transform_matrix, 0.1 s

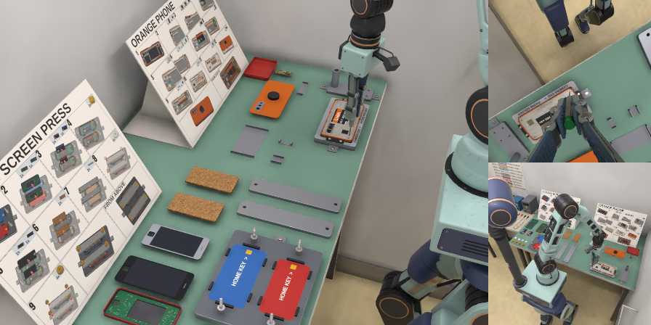R 323 -220 103, 0 0 -100, 27 96 0, 11. Base. Camera 177 984 933, 25 -72 -64, -94 -34 2
matrix: -0.963 0.270 0.003 0.323 0.270 0.963 0.000 -0.220 -0.003 0.001 -1.000 0.103; gripper: 0.011
base: 0.000 0.000 0.000

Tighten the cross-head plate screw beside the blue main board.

matrix: -0.997 -0.076 0.003 0.324 -0.076 0.997 0.001 -0.219 -0.003 0.001 -1.000 0.101; gripper: 0.000
